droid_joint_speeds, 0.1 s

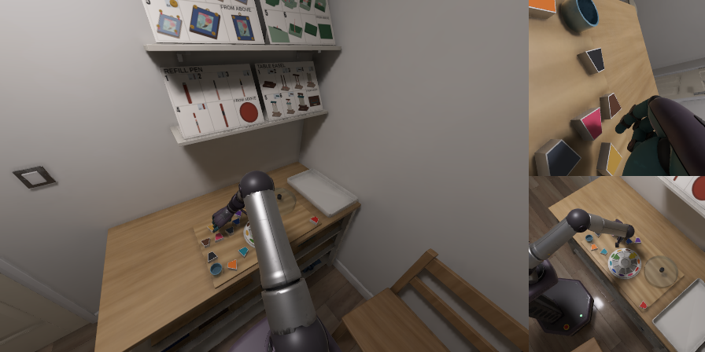R joints 13 62 -1 72 -125 -61 13, 647 2 70, 44 15 -88, -32 95 0, 38, tips 15 10 124, 15 83 125, 6 43 74, -10 41 66, -22 40 59. Torso joints 729. Base. Camera 18 108 831, 69 -42 -59, -51 -86 0

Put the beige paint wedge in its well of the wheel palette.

[0.03, 0.12, 0.12, -0.08, 0.16, 0.08, -0.23, 0.61, 0.000, 0.000, 0.000, 0.000, 0.000, 0.000, 0.000, 0.000, 0.000, 0.000, 0.000, 0.000, 0.009, -0.010, 0.008, 0.000, 0.000, 0.000, 0.00]
